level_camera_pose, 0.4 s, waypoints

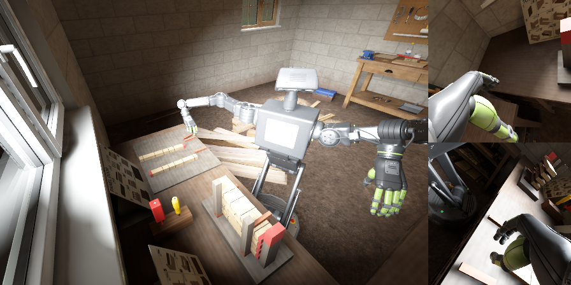R -183 797 1224, 1 100 -2, 53 -2 -84, 22, tips 15 28 124, 23 66 126, 6 65 126, -10 41 66, -21 39 60. L 490 534 410, 0 100 0, 32 0 95, 96, tips 15 12 123, 21 -106 124, 4 -106 125, -13 -107 122, -28 -104 102. Base. Camera 896, -2 59 81, 100 3 0
R454699556501600498553498416022t500500500i500500500m500500500r500500500l500500500 L622633352500600500532500595096t500500500i500500500m500500500r500500500l500500500 B500500500

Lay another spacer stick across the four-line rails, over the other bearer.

R450706568501600499554499416022r500500499l501500500 L622633353
